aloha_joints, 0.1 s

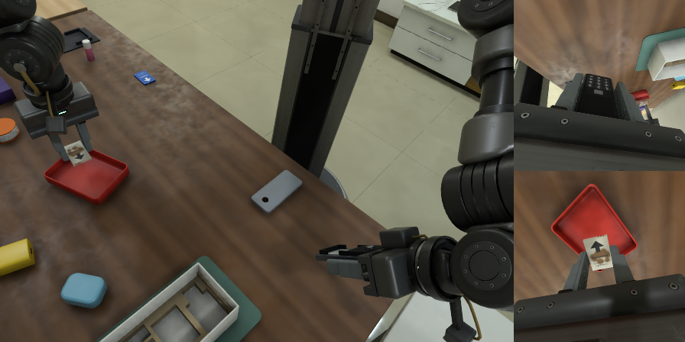R joints 46 48 -79 73 -58 -20 55, 450 -430 76, 0 0 -100, 78 -62 0, 33. L joints 44 -13 26 31 5 -93 22, 569 86 128, -31 -48 -82, 58 -78 24, 49. Torso joints 944. Base. Camera 827 -41 588, -64 -7 -77, -22 97 10
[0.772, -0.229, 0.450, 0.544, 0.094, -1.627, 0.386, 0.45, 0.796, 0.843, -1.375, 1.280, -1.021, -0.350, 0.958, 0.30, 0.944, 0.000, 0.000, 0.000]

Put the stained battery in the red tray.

[0.771, -0.229, 0.450, 0.546, 0.095, -1.629, 0.385, 0.36, 0.773, 0.792, -1.388, 1.173, -0.962, -0.329, 0.896, 0.01, 0.944, 0.000, 0.000, 0.000]
